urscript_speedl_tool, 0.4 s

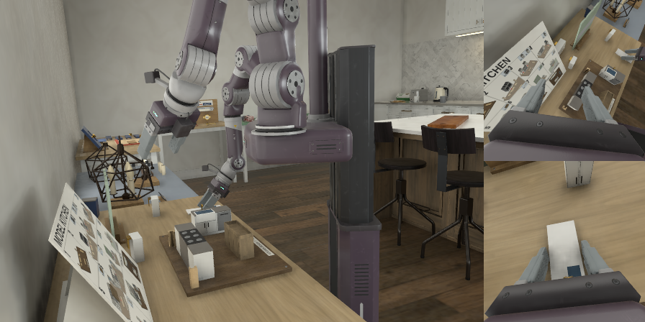R -178 456 1458, -63 75 -20, -30 0 95, 64. L -191 121 840, -48 75 45, 69 0 73, 71. Base. Camera 1276, -1 19 98, 100 5 0

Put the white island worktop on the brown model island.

speedl(in_tool([0.017, -0.011, -0.022, 0.03, 0.00, -0.04]), a=5) # right
rq_move(127) # right
speedl(in_tool([0.000, 0.000, 0.000, 0.00, 0.00, 0.00]), a=5) # left
rq_move(62) # left
set_base([0.000, 0.000, 0.000])
